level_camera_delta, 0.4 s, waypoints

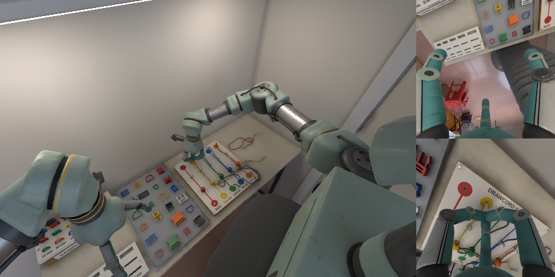R -75 727 554, -6 100 2, 72 3 70, 0, tips 0 -9 133, 7 4 132, -5 3 133. L -207 467 135, 0 100 0, 62 0 78, 142, tips 0 82 147, 71 -41 147, -71 -41 147. Base. Camera 1537, 0 73 69, 100 1 0

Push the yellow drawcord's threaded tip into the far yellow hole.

R498502502499500497500t500503498i496498498m506496496 L500500500 B500500500
